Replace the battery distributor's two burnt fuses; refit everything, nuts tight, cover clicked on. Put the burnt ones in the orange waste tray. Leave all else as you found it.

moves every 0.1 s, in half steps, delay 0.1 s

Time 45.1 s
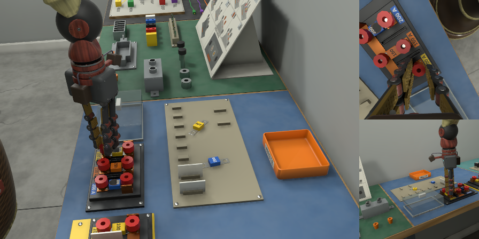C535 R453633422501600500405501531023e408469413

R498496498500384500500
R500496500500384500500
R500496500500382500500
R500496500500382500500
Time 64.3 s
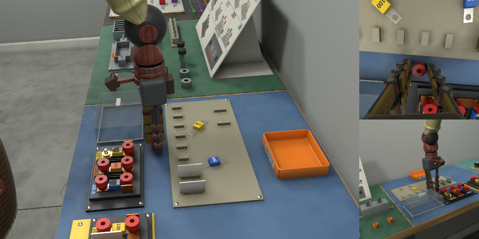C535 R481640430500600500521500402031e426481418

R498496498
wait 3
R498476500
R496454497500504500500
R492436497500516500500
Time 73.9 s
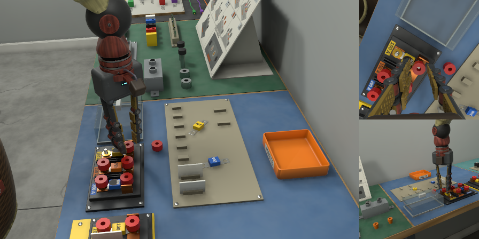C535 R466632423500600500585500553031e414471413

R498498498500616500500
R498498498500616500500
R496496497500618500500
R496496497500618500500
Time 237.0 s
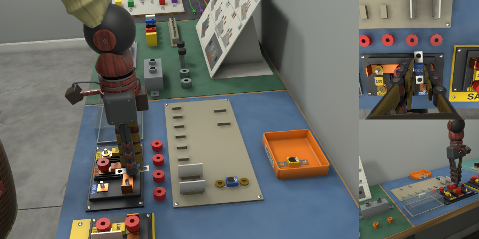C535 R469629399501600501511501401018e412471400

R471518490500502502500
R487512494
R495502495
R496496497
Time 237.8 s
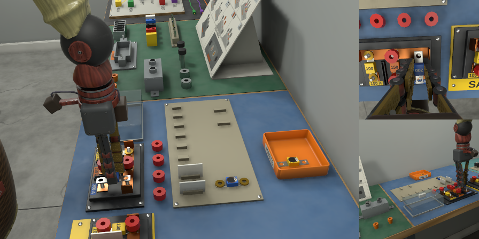C535 R461632396500600501508501400018e410471399

hold
R498498500
R498502500
R498506498
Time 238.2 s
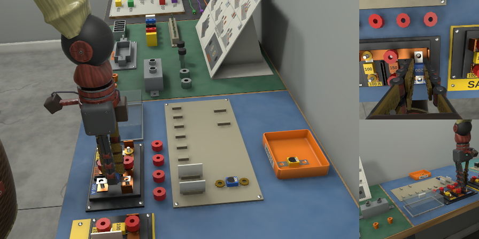C535 R462632396500600500508500400018e411471399

R498506498
R498506498
R498506500
R496506499
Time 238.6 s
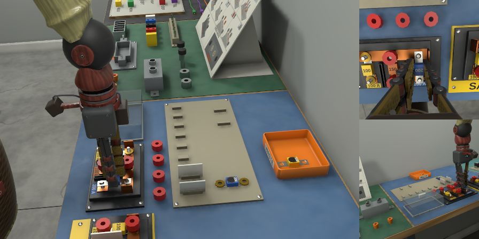C535 R462634396500600500508500400018e412472399

R498506498
R498506498500500498510
R498502498500500500507
hold
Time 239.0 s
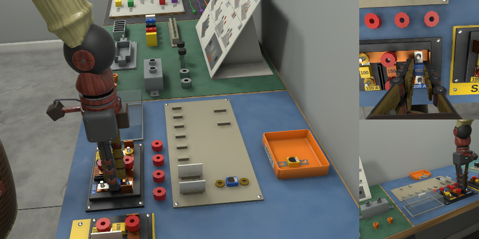C535 R462636396501600500508500400018e413473399

hold
hold
hold
hold
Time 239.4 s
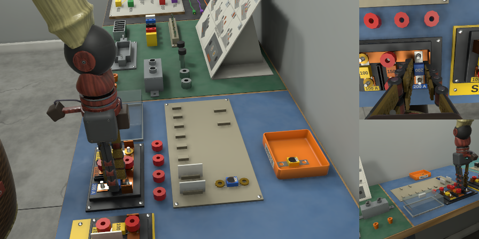C535 R462636396500600500508500400025e413473399

hold
R496480499
R498462500
R514456500
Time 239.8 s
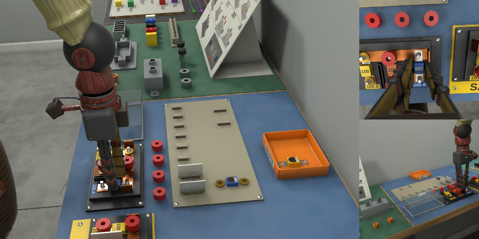C535 R462633396500600499508499400025e412472399

R528462500
R550476501502498500500
R568492502502496500500
R589498503500496500500
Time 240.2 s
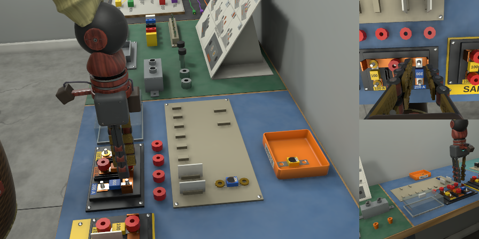C535 R470627397500600500509500400025e411470399

R603498503500496498500
R609498504500494498500
R609498504
R600496505500496498500
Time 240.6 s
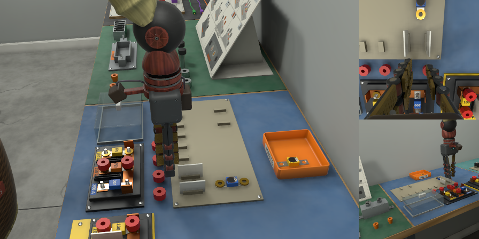C535 R493628397500600500513500401025e423477400

R589498503500496498500
R573510501500496498500
R557524500
R532534501
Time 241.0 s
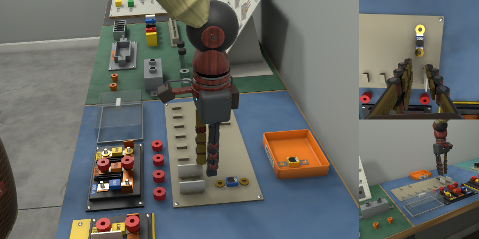C535 R512630398499600500516500401025e435486400

R512532500
R500520498
hold
hold
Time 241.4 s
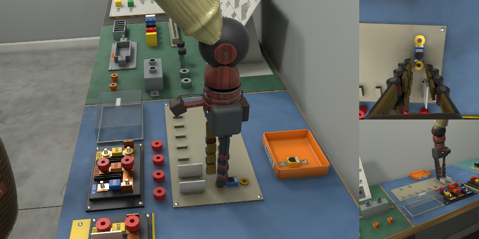C535 R515636398500600500516500401025e440492400

R496496499
hold
hold
R500506500
R502516500
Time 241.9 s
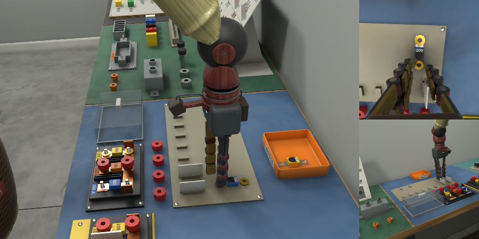C535 R515636399500600500516500401025e440492400

R500520500
R498516498500500498500
R496508497
hold
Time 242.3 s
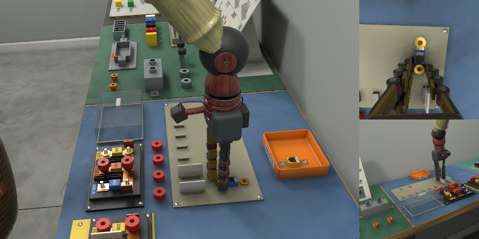C535 R516640399500600500516500401025e441495400

hold
R498498500500500500490
hold
hold
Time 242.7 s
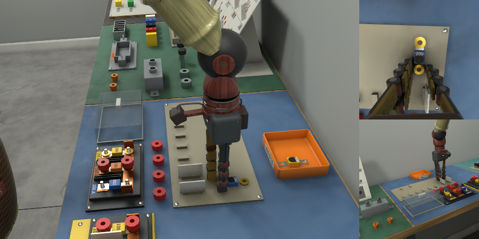C535 R516641399501600500516500401025e441495400

hold
hold
hold
hold
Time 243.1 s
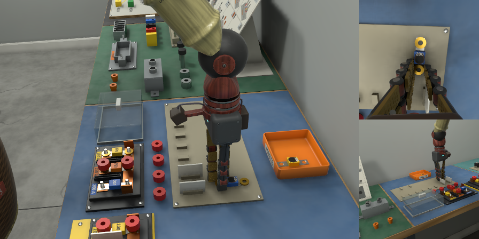C535 R516641399501600500516500401018e442495400

hold
R496478497
R494456497
R482436497500498500500
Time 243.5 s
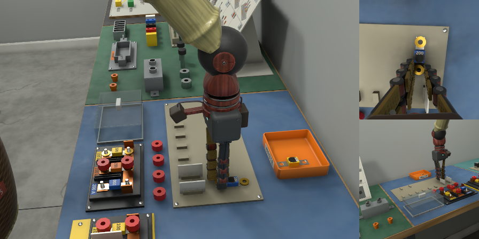C535 R516638399501600500516500401017e441494400

R462432496
R438448495500496500500
R418474494
R400494493502494502500
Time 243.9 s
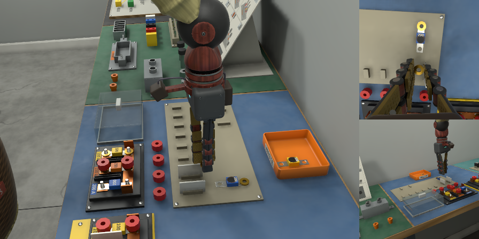C535 R506627398501600500518500402017e432483400

R390500492502492502500
R382502491500494502500
R380502490500494500500
R384502491500492500500
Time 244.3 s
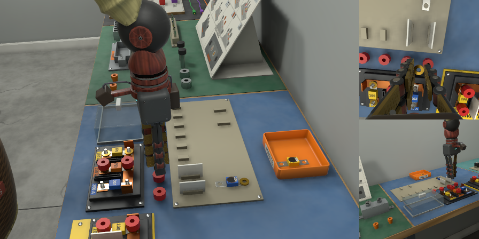C535 R482627397501600500522500403017e419475399

R390502492500494502500
R408504493500494502500
R430508494
R456520496500498502500
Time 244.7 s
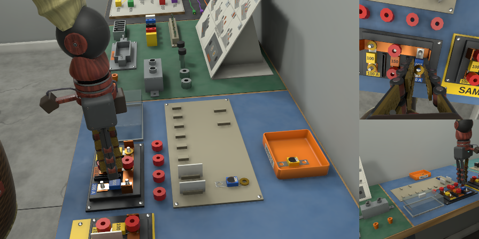C535 R460629396502600500527500404017e408469399

R476528498
R488520498
hold
hold
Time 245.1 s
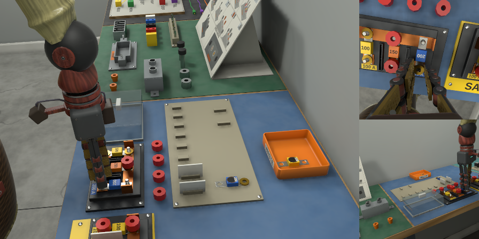C535 R456633395501600500528500404017e408470398

hold
hold
R498498500
hold
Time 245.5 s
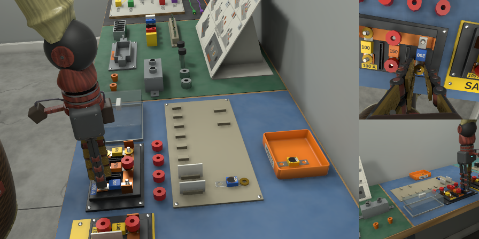C535 R455633395501600500528500404017e408470398

R498502498
R498506498
R496508497
R496506499
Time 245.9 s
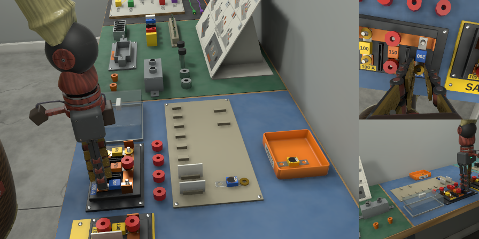C535 R455634395501600500528500404017e409471398

R496502499
hold
hold
R498498498500500500508
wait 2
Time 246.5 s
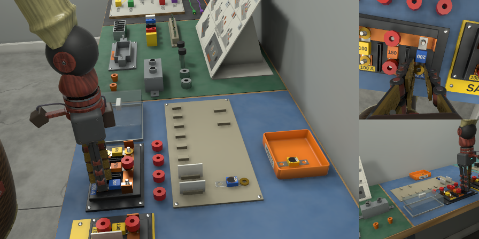C535 R455635395501600500528500404017e410471398

hold
hold
hold
hold
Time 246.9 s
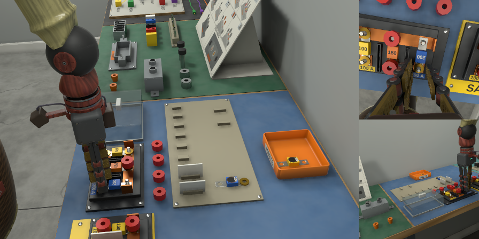C535 R455635395501600500528500404026e410472398

hold
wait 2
R498478500
R504458499
R522444499500502500500
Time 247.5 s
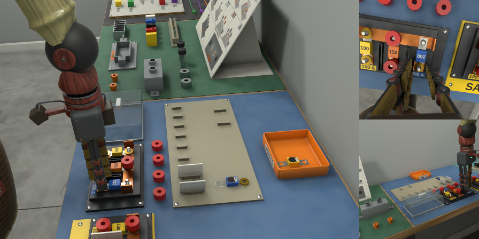C535 R455633395501600500528500404025e409471399

R544444500500504500500
R568464504500508500500
R586486505500510502500
R602498505500512502500
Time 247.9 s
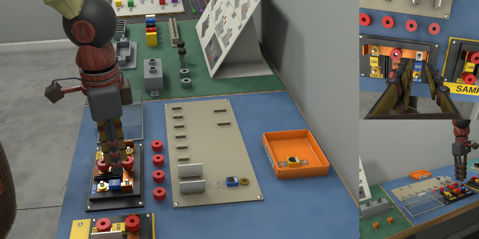C535 R467624396501600500524500403026e407467399

R612500506500512500500
R614500507500512498500
R612500506501514496500
R613500504501514496500
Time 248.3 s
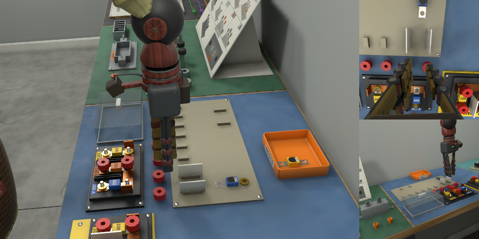C535 R492625398499600500515500401026e421475400

R613502504500514498500
R606502506500512498500
R596506506500510498500
R578518503500508498500
